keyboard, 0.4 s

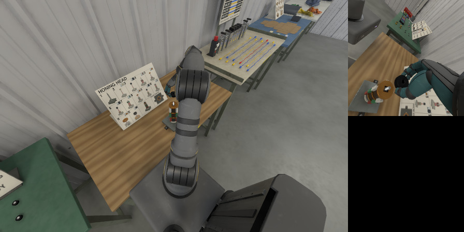R -4 486 525, 0 100 0, -91 0 -41, 29, tips 13 17 104, 20 59 105, 6 58 105. Base. Camera 761, 0 80 61, 100 0 0

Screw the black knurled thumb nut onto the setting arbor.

> d1 f9 x15
